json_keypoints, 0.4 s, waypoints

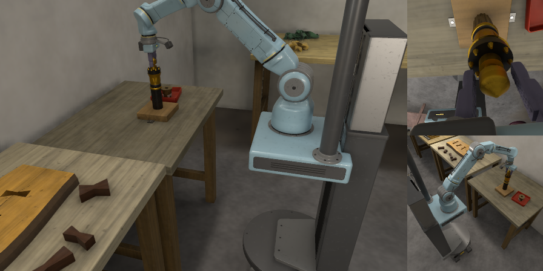R 661 -115 1028, -1 0 -100, 13 -99 0, 40. Base. Camera 68 1087 1419, 26 -83 -49, -96 -28 -3
{"arm": {"points": [661.3, -115.4, 1148.4, 656.6, -85.3, 1028.5, 664.6, -145.1, 1028.4]}, "base": [0.0, 0.0, 0.000]}

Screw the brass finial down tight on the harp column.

{"arm": {"points": [647.0, -125.2, 1149.0, 620.1, -109.4, 1029.2, 671.7, -140.7, 1028.7]}}
